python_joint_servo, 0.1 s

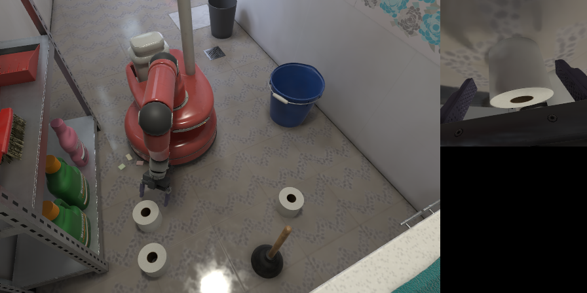R joints 21 68 -9 134 7 -52 21, 374 -233 90, 37 -41 -84, 75 67 1, 110. Torso joints 63. Camera 956 -221 1245, -50 27 -82, 46 89 1
arm.servo_j([0.371, 1.185, -0.158, 2.335, 0.114, -0.911, 0.358])
arm.gripper.move(0.110)
torso.move(0.063)

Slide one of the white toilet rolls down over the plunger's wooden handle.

arm.servo_j([0.376, 1.188, -0.160, 2.322, 0.110, -0.902, 0.357])
